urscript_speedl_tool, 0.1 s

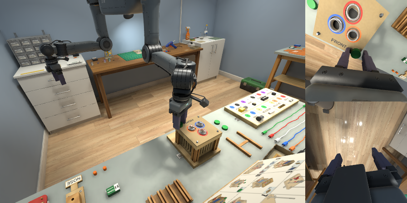R -653 392 914, 0 100 0, -76 0 65, 94. L 94 426 475, 0 100 0, -66 0 -75, 39. Base. Camera 565, -3 54 84, 100 5 0

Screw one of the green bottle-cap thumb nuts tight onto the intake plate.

speedl(in_tool([0.000, 0.000, 0.000, 0.00, 0.00, 0.00]), a=5) # right
rq_move(0) # right
speedl(in_tool([0.000, 0.000, 0.000, -0.01, 0.00, -2.20]), a=5) # left
rq_move(150) # left
set_base([0.000, 0.000, 0.00])
